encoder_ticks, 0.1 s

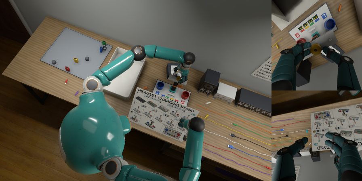R joints 129 68 -94 102 -66 75 106, 498 -139 329, 19 16 -97, -67 74 -1, 47, tips 0 -33 146, 12 31 146, -12 31 146. L joints 109 48 -86 55 -74 92 134, 615 213 229, -3 0 -100, -24 97 1, 32, tips 0 25 145, 12 -24 147, -12 -24 146. Torso joints 458. Base. Camera 55 -317 1492, 18 38 -91, 95 -32 6
3516,2822,981,3205,1294,2896,3249,47,0,-33,146,12,31,146,-12,31,146,3291,2591,1070,2676,1202,3090,3575,32,0,25,145,12,-24,147,-12,-24,146,458,0,0,2048

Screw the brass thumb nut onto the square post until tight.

3516,2822,981,3205,1294,2896,3249,47,0,-33,146,12,31,146,-12,31,146,3296,2593,1061,2678,1209,3086,3768,31,0,25,145,12,-24,147,-12,-23,146,458,0,0,2048
